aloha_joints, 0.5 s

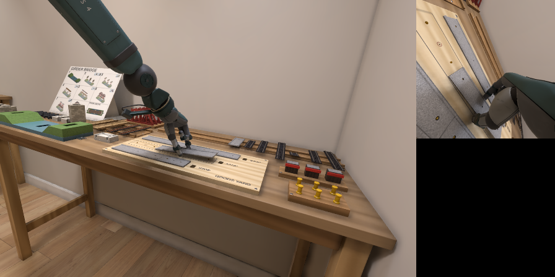R joints 66 61 77 -1 -34, 350 -654 28, -23 -31 -92, 78 -63 1, 24, tips 16 18 124, 15 71 126, 7 44 67. Torso joints 643. Base. Camera -199 -543 226, 91 -31 -27, -30 -95 8
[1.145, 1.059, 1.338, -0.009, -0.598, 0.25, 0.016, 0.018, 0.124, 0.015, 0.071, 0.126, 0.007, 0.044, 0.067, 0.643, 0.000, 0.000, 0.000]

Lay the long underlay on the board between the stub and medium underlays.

[1.145, 1.059, 1.338, -0.010, -0.599, 0.35, 0.015, 0.011, 0.124, 0.015, 0.080, 0.126, 0.007, 0.044, 0.069, 0.643, 0.000, 0.000, 0.000]
